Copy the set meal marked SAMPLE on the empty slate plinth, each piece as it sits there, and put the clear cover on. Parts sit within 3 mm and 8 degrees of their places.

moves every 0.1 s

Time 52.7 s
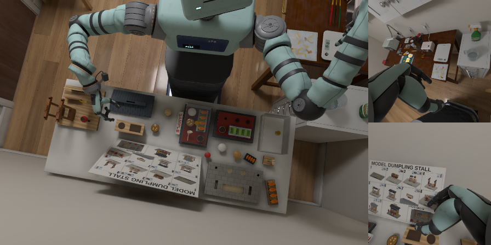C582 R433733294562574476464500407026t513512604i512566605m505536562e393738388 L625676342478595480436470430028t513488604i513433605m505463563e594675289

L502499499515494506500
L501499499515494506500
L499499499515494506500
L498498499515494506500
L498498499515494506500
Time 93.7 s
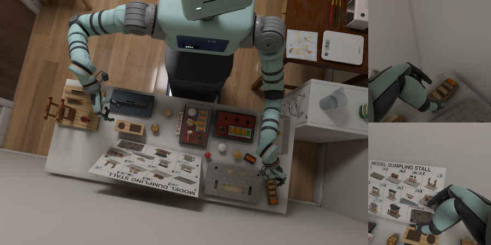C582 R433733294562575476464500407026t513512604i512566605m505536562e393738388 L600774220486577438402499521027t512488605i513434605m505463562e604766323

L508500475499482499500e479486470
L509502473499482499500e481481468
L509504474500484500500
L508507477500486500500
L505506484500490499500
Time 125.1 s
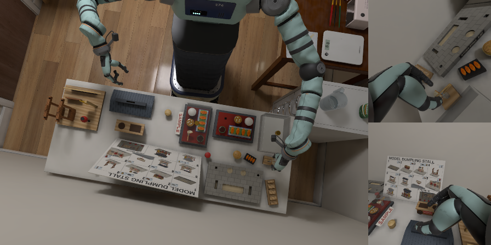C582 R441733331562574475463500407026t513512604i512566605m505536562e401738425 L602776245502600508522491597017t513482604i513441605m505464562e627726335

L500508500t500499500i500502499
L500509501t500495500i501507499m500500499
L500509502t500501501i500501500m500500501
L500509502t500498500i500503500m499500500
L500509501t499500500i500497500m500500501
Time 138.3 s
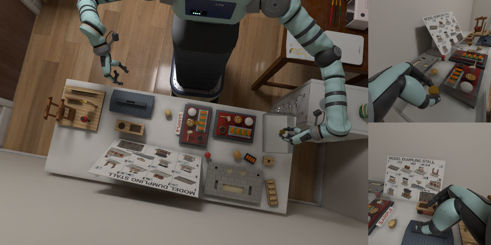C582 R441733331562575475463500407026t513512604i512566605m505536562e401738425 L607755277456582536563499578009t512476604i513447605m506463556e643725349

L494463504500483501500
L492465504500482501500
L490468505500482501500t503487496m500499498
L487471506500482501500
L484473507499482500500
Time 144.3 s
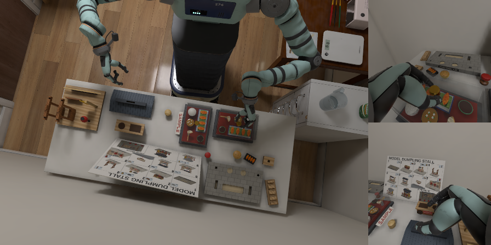C582 R441733331562574475463500407026t513512604i512566605m505536562e401738425 L564767288457582462436502577016t513481605i513442606m506462553e635744353

Lt500517500i500483500m500500505
Lt500518500i500482500m500500505
Lt500518499i500483499m500501504
Lt500515498i500485498m499501504
hold
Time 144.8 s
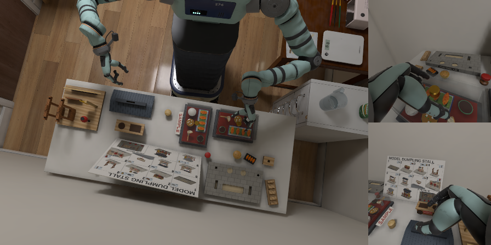C582 R441733331562574475463500407026t513512604i512566605m505536562e401738425 L564767288457582462436501577054t513506604i512415605m506463561e635744353

Lm500500501
Lt500502500
hold
hold
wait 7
L502495502
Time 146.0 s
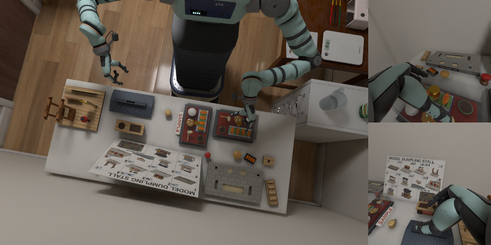C582 R441733331562574475463500407026t513512604i512566605m505536562e401738425 L564767288457582462436501577061t512511603i512411604m506464562e635744353

L504488504
L507480506499502500500
L510472506499505502500
L515469504499508503500
L521468500499512504500
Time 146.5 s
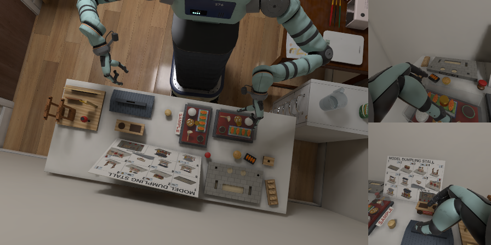C582 R440733331562574475463500407026t513512604i512566605m505536562e401738425 L569754290451580465443501582061t513511603i512411604m506464562e642736355

L524469497498514505500
L524470496497514506500
L521474495498512505500
L517479496499508503500
L511486497499505502500e508481510
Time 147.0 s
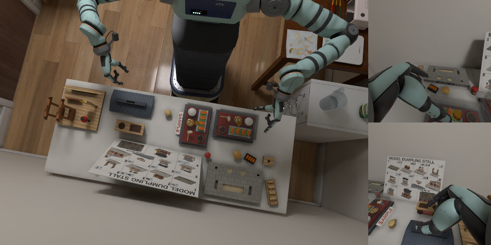C582 R441733331562574475463500407026t513512604i512566605m505536562e401738425 L580741288439575475462500592061t513511603i513411604m506464562e655717367

L504493499e504489504
Le501499501
hold
hold
hold
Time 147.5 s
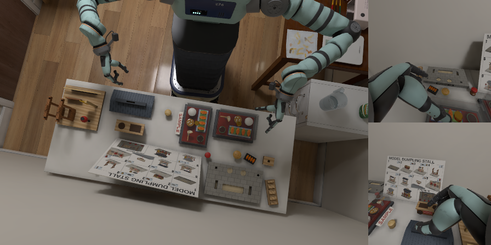C582 R441733331562574475463500407026t513512604i512566605m505536562e401738425 L580740288438574475463500593061t513511603i512411604m506464562e656715368

hold
hold
hold
hold
hold
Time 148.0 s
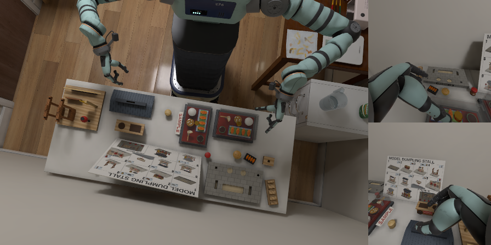C582 R441733331562574475463500407026t513512604i512566605m505536562e401738425 L580740288438574475463500593061t513511603i513411604m506464562e656715368

done
